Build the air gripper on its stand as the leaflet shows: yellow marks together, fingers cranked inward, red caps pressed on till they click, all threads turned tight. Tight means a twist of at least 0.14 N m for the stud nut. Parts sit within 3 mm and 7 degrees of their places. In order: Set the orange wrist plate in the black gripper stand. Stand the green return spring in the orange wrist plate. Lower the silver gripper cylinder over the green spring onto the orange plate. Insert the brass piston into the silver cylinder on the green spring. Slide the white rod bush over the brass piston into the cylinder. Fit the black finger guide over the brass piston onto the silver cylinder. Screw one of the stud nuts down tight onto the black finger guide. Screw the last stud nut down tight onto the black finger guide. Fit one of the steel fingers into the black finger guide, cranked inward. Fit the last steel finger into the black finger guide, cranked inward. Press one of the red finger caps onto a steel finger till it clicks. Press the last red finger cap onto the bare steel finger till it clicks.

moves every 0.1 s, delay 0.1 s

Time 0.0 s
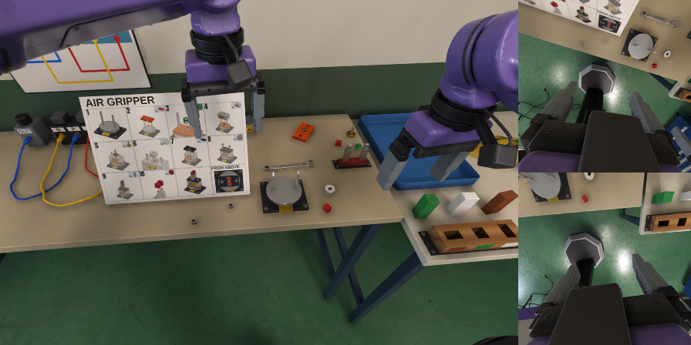C548 R566584320500600500598500519094e626560270 L486570337500600500598500519094e441517266 E489548

hold
R500497500 L500497500
R500491500e500491500 L500491500e500491500
R500482500e500482500 L500482500e500482500
R500473499e500474500 L500473499e500475500
R499469499e499471500 L499469499e501474499
R499471499e499473500 L500471499e501475499
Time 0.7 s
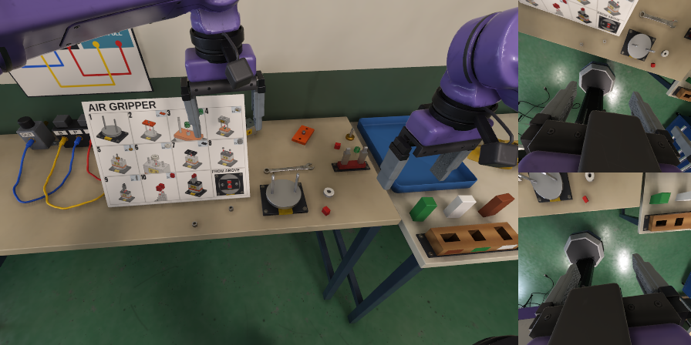C548 R566584320500600500598500519094e626559270 L486570337500600500598500519094e441517266 E489548

R500473500e500474500 L500473500e501475500
R500474500e500475500 L500474501e500475500
R500475500e500475500 L500475501e500474500
R500477500e500476500 L500477500e499474500
R500483500e501480500 L500483499e498476500
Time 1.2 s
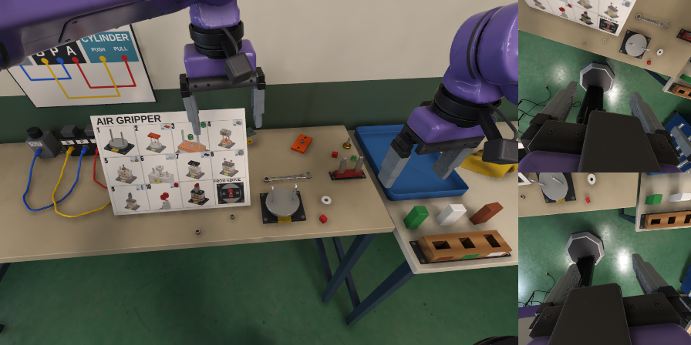C548 R566583320500600500598500519094e626559270 L486568337500600500598500519094e442517266 E489548

hold
hold
hold
hold
hold
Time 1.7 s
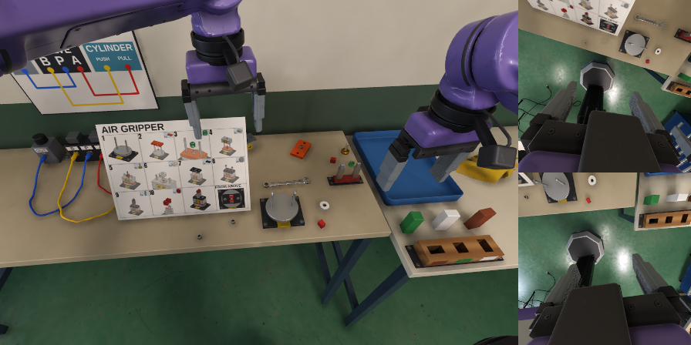C548 R566585320500600500598500519094e626560270 L486570337500600500598500519094e441517266 E489548

L499499500
hold
B504500497
B515500490
B528500481
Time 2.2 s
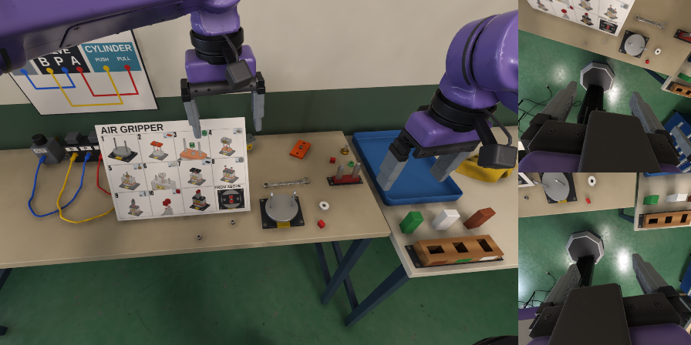C547 R566584320500600500598500519094e626560270 L486570338500600500598500519094e441517267 E489548

B540499472
R500502506 L500503507 B550498465
L501502505 B558498461
B562498460
B563498458
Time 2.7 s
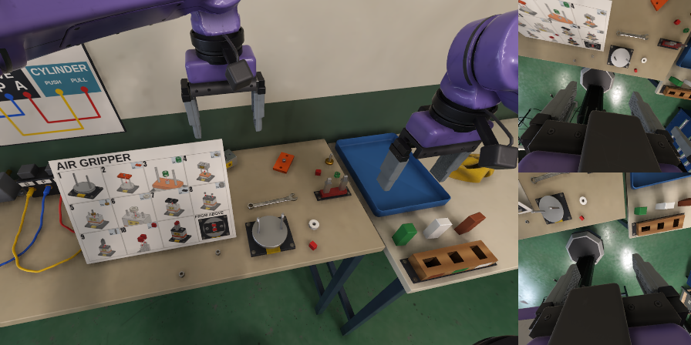C548 R566584320500600500598500519094e626560268 L486570337500600500598500519094e441517262 E489548

B561498459
B555498462
B547498468
B537499476
B524499485
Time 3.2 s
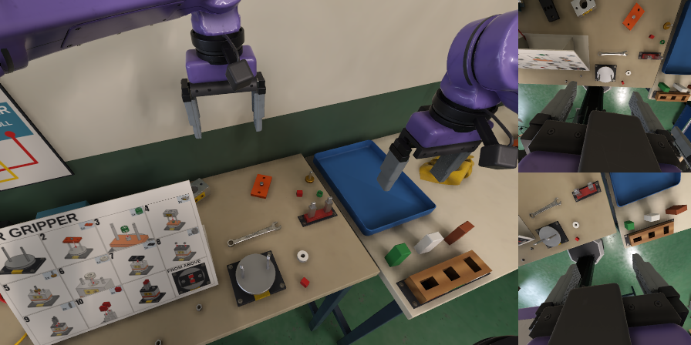C548 R566585320500600500598500519094e626560267 L486570337500600500598500519094e441517263 E489548

R499498496 L499498495 B511500493
hold
hold
hold
hold
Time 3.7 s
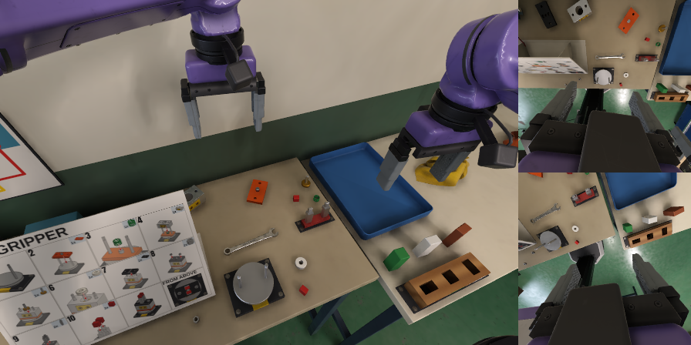C548 R566584320500600500598500519094e626560270 L486570338500600500598500519094e441517267 E489548

hold
E506507
E526528
E550553
E565569
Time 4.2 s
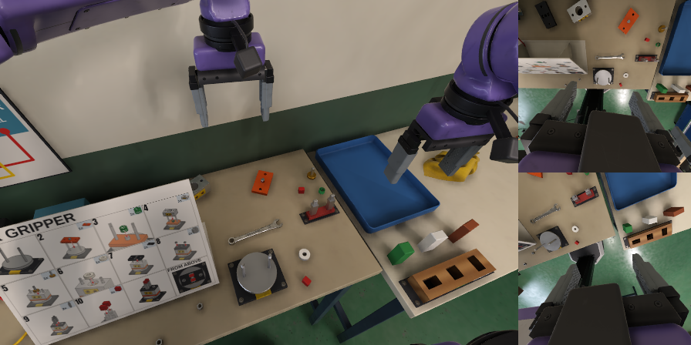C551 R571583317500600500599500513094e628558263 L492569339500600500599500513094e443515270 E492551

E559563
hold
hold
hold
hold
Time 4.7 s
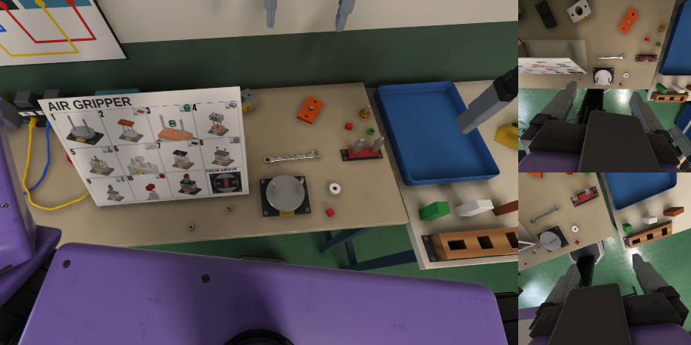C565 R590578302500600500599500490094e632554236 L518564342500600500599500490094e454511287 E506566

hold
hold
hold
R492512512501502499486
R484524525502504499500
R475536538503506498500
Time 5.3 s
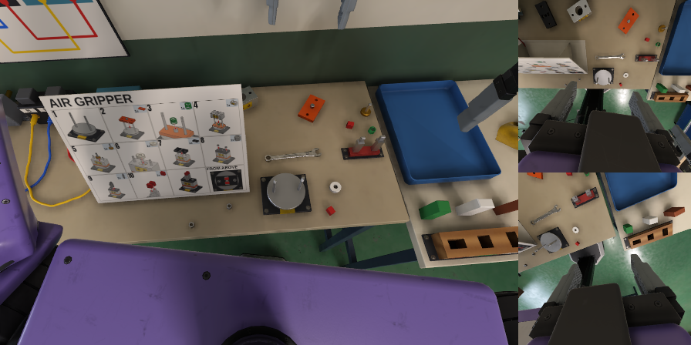C566 R588580304500600500599500488080e632553237 L518564342500600500599500489094e454511287 E506566

R471543546504506498500
R468547549504507498500
R468548550505507499500
R468548550506507499500e480494550
R468548550506507499500
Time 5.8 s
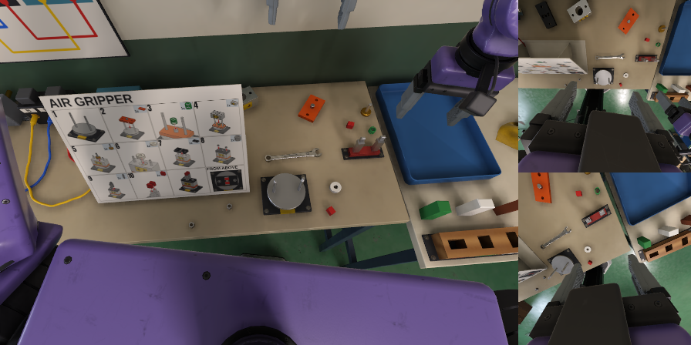C566 R576599323504600504597497478080e627545253 L518564342500600500599500489094e455511287 E506566

R467548549506507499500
R467547550506507499500
R467547550506507499500e466510550
R467547550506507500500e464515548
R467548550506507500500e461520546
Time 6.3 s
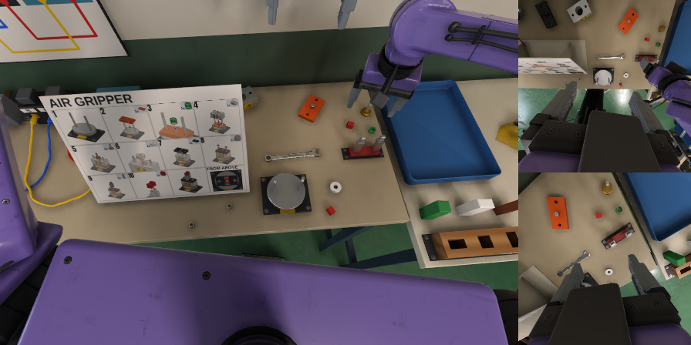C566 R563619345507599510594496467080e614545276 L518564342500600500599500489094e455511287 E506566

R468548550506507500500e457523544
R468548550506507499500e455529540
R468548549506507499500
R469549548505506499500
R471549546505506500500
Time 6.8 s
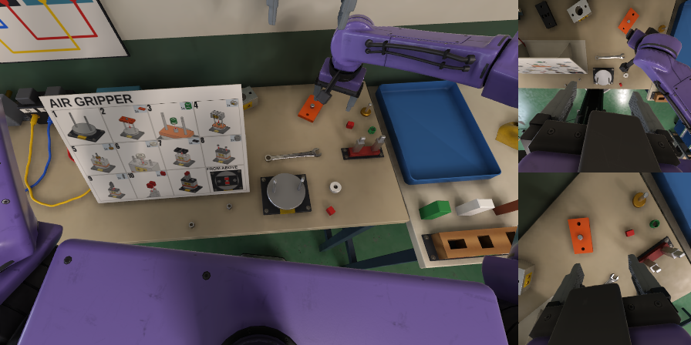C566 R549640366510598515590497457080e595555295 L518564342500600500599500489094e455511287 E506566

R478546538506506500500
R486540528506506500500
R493526517
hold
hold
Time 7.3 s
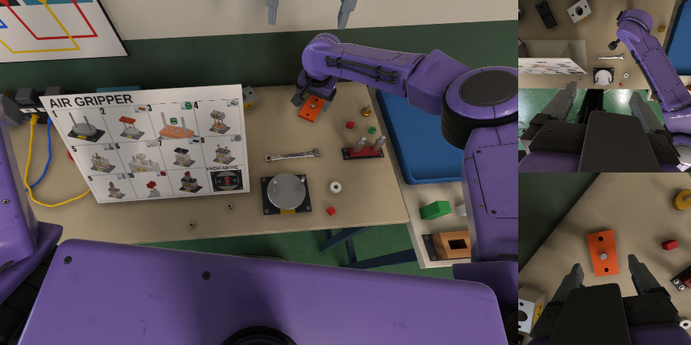C566 R542657379512597520587499450080e577569303 L518564342500600500599500489094e455511287 E506566

hold
R500500500
hold
R501507502
R503518505e494516500
R504526506501501500500e491523501
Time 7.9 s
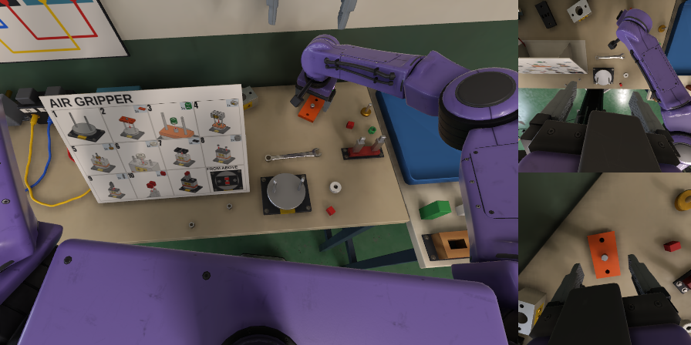C566 R542658380512597521587500450080e576570303 L518564342500600500599500489094e455511287 E506566

R504527507
R503521505
hold
R501504501
hold
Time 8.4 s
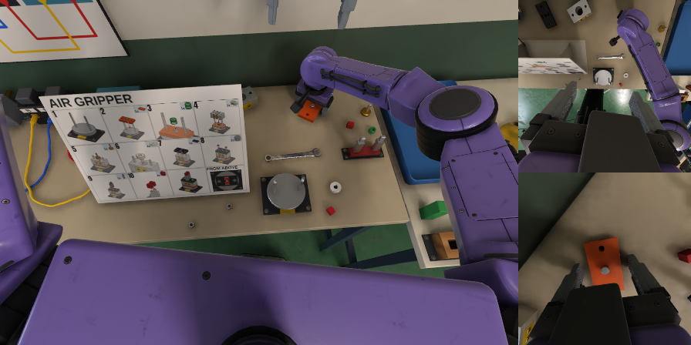C566 R544667382512597521586500449080e572578303 L518564342500600500599500489094e455511287 E506566

R500500500500500500460
R500500500500500500460
R500500500500500500460
R500500500500500500490
R500500500500500500490
R500500500500500500490
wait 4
R497489493497487499500
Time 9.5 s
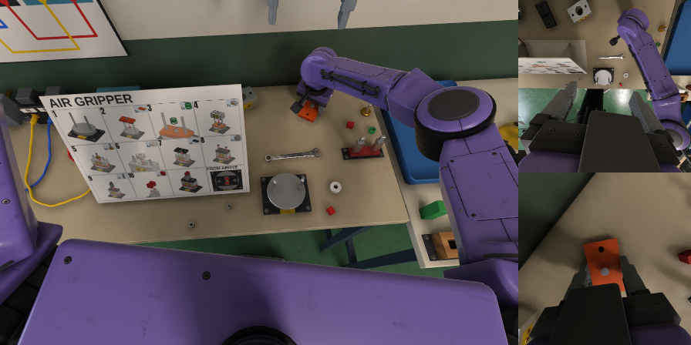C566 R544668382512597521586500449053e572578303 L518564342500600500599500489094e455511287 E506566

R493478484495474499500
R487467467493461499500e538473494
R482462450492455499500
R479462438492454500500
R478465433493455500500e539474485
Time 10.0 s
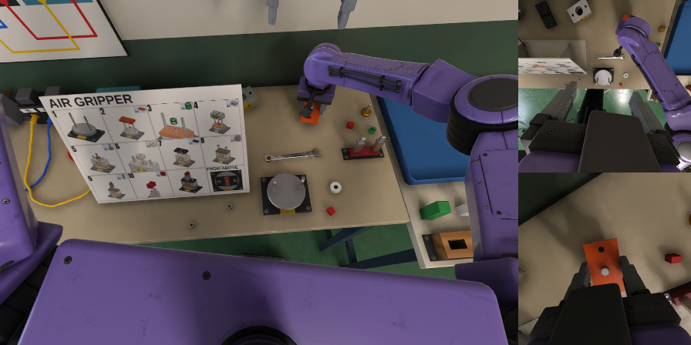C566 R540659373506598518599497485053e583570301 L518564342500600500599500489094e455511287 E506566

R476469431494453501500e536480483
R476470430495450502500e534487482
R476470430496448503500e532489481
R477471429497448503500e528492482
R477471429499451504500e522493484
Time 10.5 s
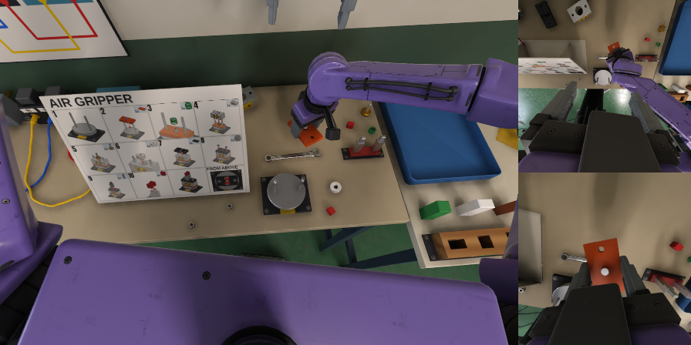C566 R530645344494599511584500554053e599562294 L518564342500600500599500489094e455511287 E506566

R477472430500454504500e520494485
R477476431501453506500e516499487
R478482436502451507500e514504489
R484494452503454507500e511511492
R490504471503462506500e508516495
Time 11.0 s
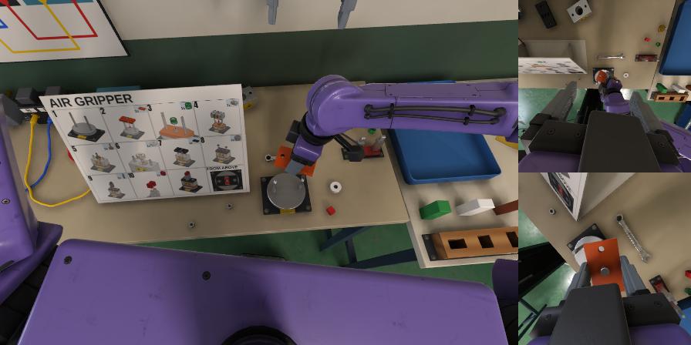C566 R520635315482598503528503596053e607560288 L518564342500600500599500489094e455511287 E506566

R495507487502476504500
hold
hold
hold
hold
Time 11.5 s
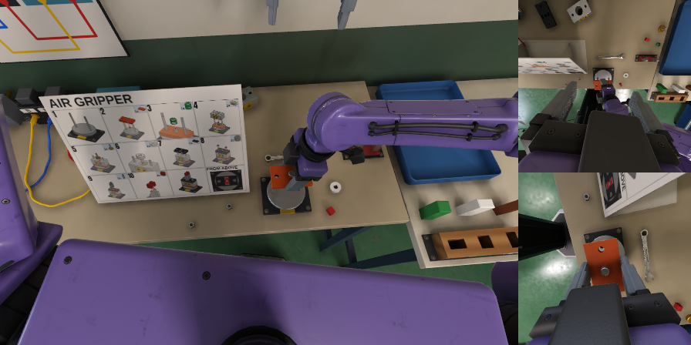C566 R517636307476597498493500600053e609564286 L518564342500600500599500489094e455511287 E506566

hold
R500500499
R500502500
R499504500
R499506500
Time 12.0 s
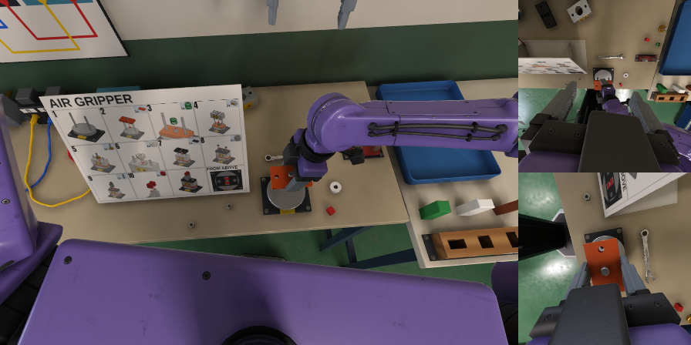C566 R517637307476597498493500600053e609564286 L518564342500600500599500489094e455511287 E506566

R499506500
R500505500
R500505500
R500505499
R500505499
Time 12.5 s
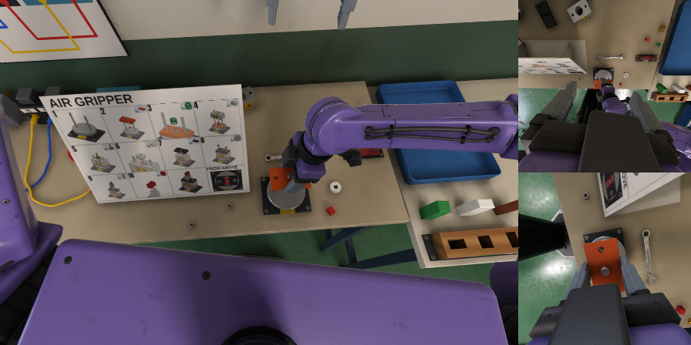C566 R517639307476597498493500600053e609566287 L518564342500600500599500489094e455511287 E506566

R500504500
R500503500
hold
hold
hold
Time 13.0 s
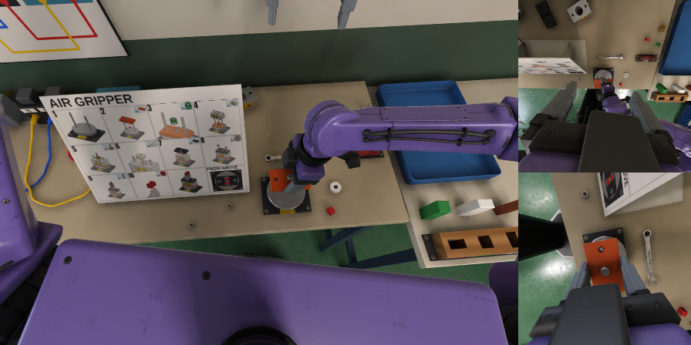C566 R517641307476597498493500600053e609566287 L518564342500600500599500489094e455511287 E506566

R500510500
R500521500
R500529500e497518502
R500531500501501500500
R500530499
R500528499
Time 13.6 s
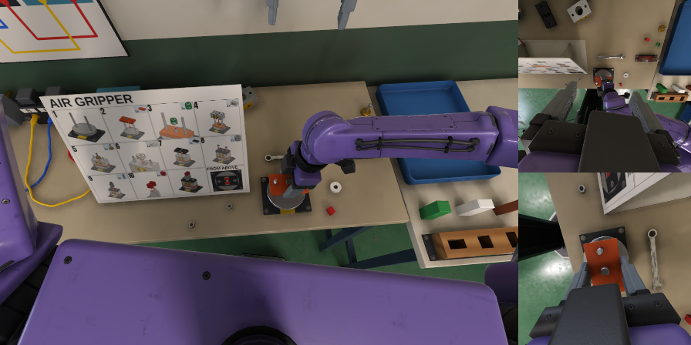C566 R517650307476597498493500600053e608571288 L518564342500600500599500489094e455511287 E506566

R500523499
R500516500
R500509500
hold
hold
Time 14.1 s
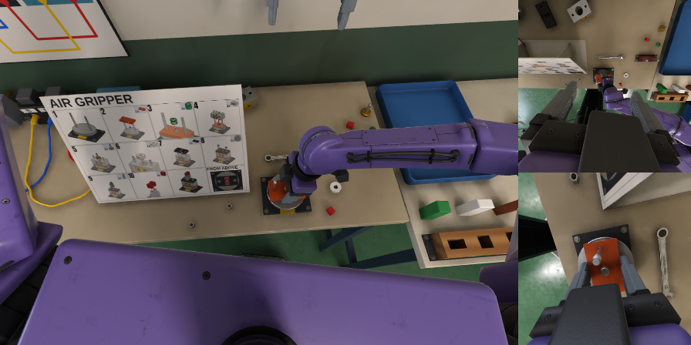C566 R517659307476597499494500600053e606576288 L518564342500600500599500489094e455511287 E506566

hold
R500501500500500500517
hold
hold
hold
R504492501e504497497
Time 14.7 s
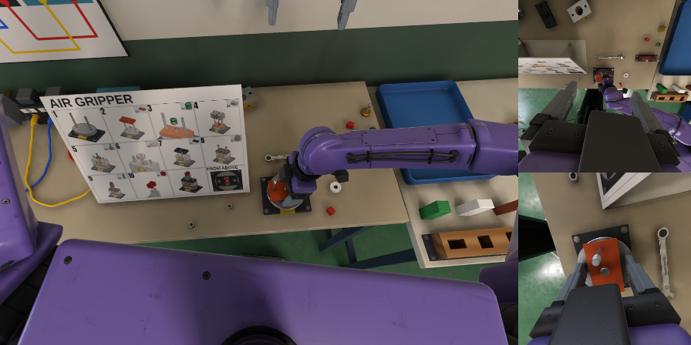C566 R517659307476597499494500600070e606576289 L518564342500600500599500489094e455511287 E506566

R511477504500500498500e509488494
R525467510500500497500e519480486
R544467517500500496500e527480476
R558474523500500496476e533483468
R567481528500500496500e532489465
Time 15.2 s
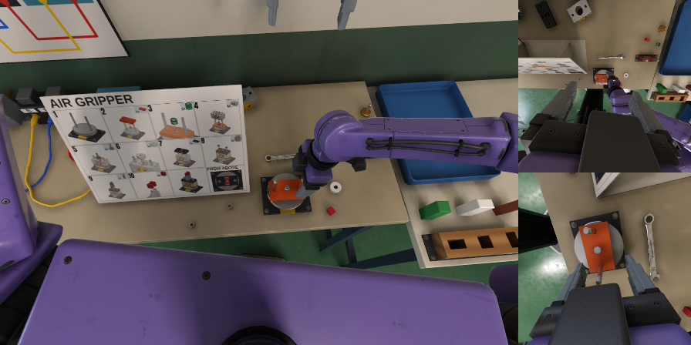C566 R527649311479598499494500600070e612571284 L518565342500600500599500489094e455511287 E506566

R568485532500500495500e526492467
R567487537500500495500
R564488542500500494500
R561488547500500495500
R558489550500500495500
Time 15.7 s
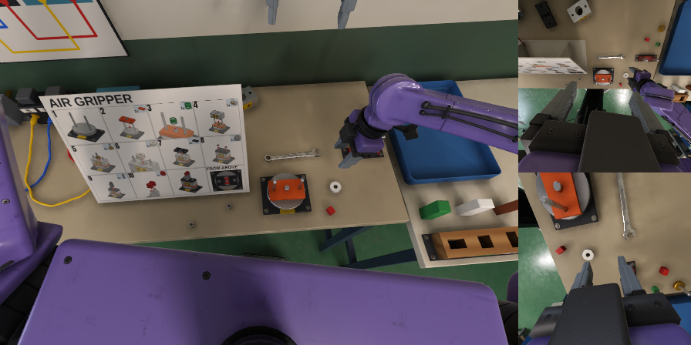C566 R555643326486599499493500600046e622567272 L518564342500600500599500489094e454511287 E506566

R555490553501500495500e496498506
R553494555501500495500e490502515
R552500557501500494500e485504521
R547513552501500494500e482507524
R538529543501500494500e479514525
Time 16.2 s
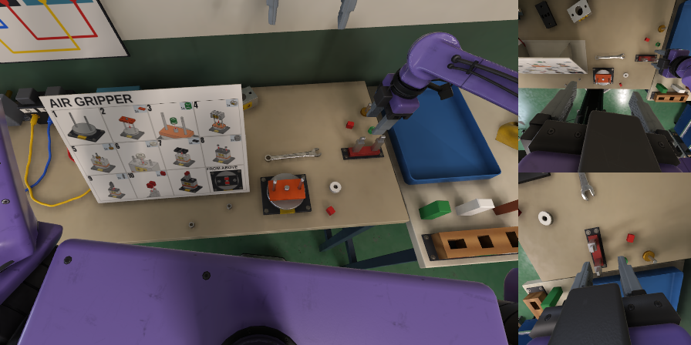C566 R579640349493600499493500600046e620566275 L518564342500600500599500489094e454511287 E506566

R528541531501500494500e481521521
R517546518501500495500
R508539508
R503523503
hold
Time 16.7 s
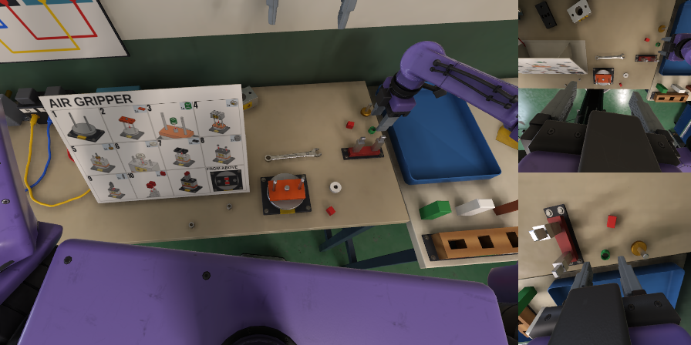C566 R588656359499600499493501600046e612573283 L518564342500600500599500489094e455511287 E506566

R500502500501500499500
hold
hold
R499513500
R500524500
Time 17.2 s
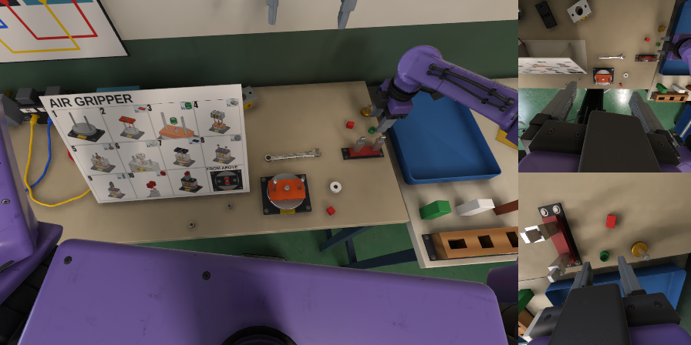C566 R589657360500600500493500600046e612574284 L518564342500600500599500489094e455511287 E506566

R500530500
R500526500
R500517500
hold
R500502500
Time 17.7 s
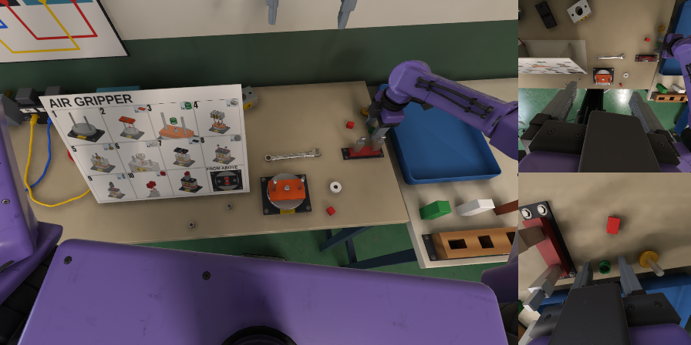C566 R588668360500600500493500600046e609578286 L518564342500600500599500489094e455511287 E506566

hold
hold
R500500500500500500460
R500500500500500500460
R500500500500500500472
hold
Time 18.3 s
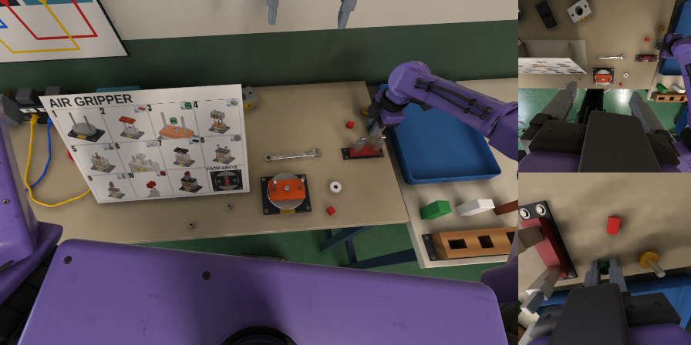C566 R589668360500600500493500600019e609579286 L518564342500600500599500489094e455511287 E506566

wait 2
R499480499 L487512494500500500476
R496460497e511483493 L474525488
R490441492e516474488 L460537481
R480435485e516470486 L452542477
R468438476e514472487 L449546475
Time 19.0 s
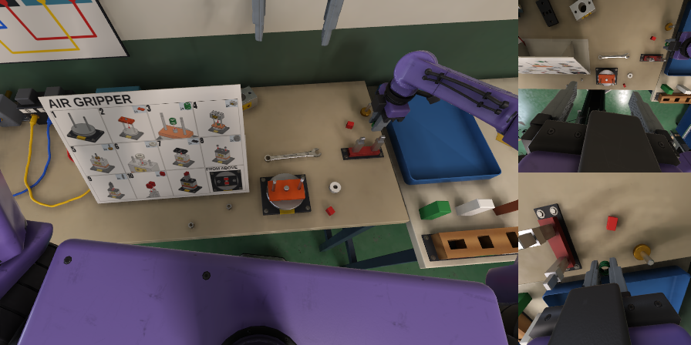C566 R587658359500600501493499600019e612574283 L511571339500600500599500489079e447508284 E506566

R458447468 L449548475
R450461462 L450548475
R445472458 L450548475
R441479455 L449548475e463502492
R439481453 L449548475e465504494
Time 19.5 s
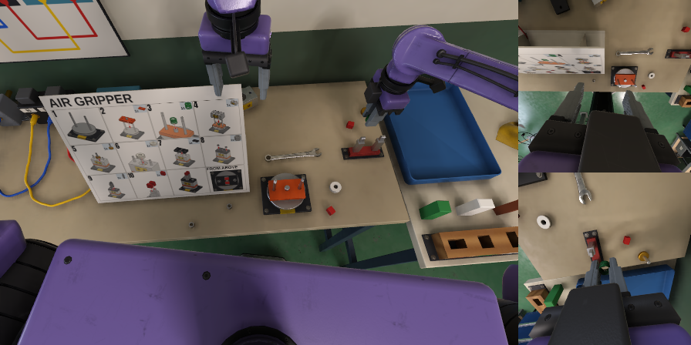C566 R570636346500600501493499600019e617562278 L490592328500600500599500489070e429505279 E506566

R438482453e491486508 L449548476e467505494
R438483453e486486512 L450549476e472506494
R439483454e481484516 L452550476e476507496
R439484454e476482519 L455550478e482507500
R439491453e470484522 L464547482e492507507
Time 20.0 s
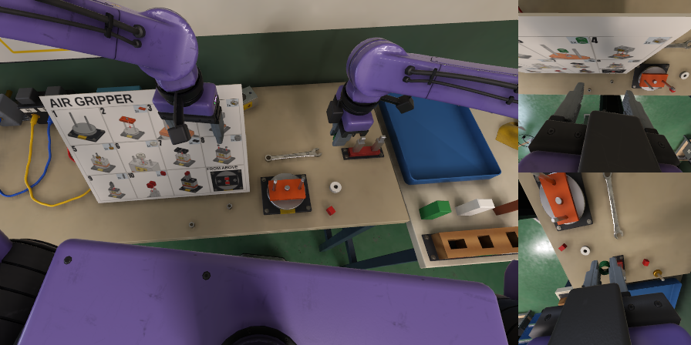C566 R544628327500600501493499600019e613556282 L468613318500600500599500489070e415507277 E506566

R440502454e465489525 L475541487e501506512
R450521462e466501526 L487527493
R462538471e470514524
R478548482e477525519
R489549490e486528513
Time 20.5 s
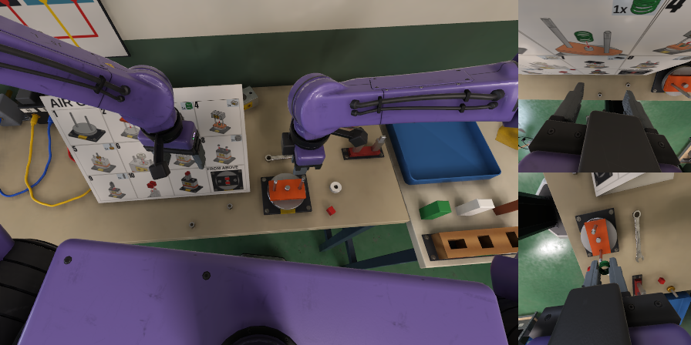C566 R521632310501600500493500600019e600553292 L458629313500600500599500489070e414510281 E506566

R496545497e493527508
R499540499e494522506
R500526500e497517503
R500513499e500509501
Re501502500
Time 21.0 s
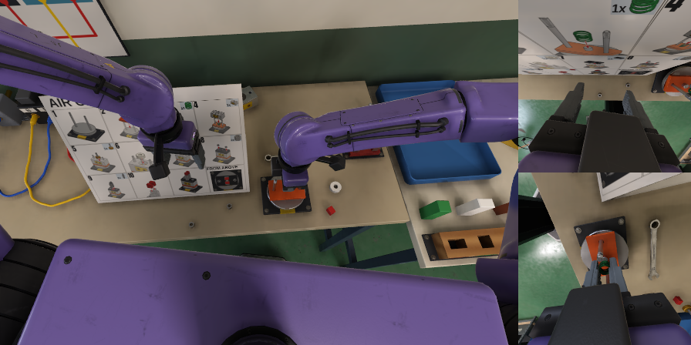C566 R518650307500600500493500600019e595563296 L457628313500600500599500489070e414510280 E506566

hold
R500500500
hold
R500501500
R501503500
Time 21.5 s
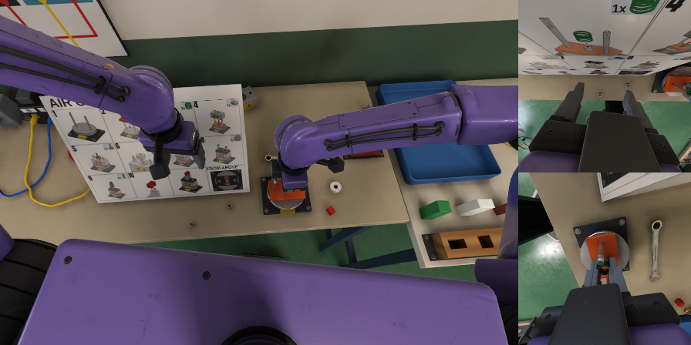C566 R518651307500600500493500600019e595564296 L457629313500600500599500489070e414510280 E506566

R501506500
R501507500
R500507500
R500506500
R500505500
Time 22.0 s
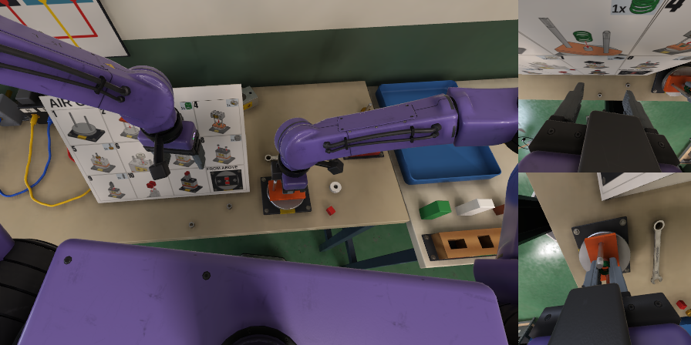C566 R518653307500600500493500600019e594565297 L457629313500600500599500489070e414510280 E506566

R500505500
R500505500
R500506500
R500505500
R500505500
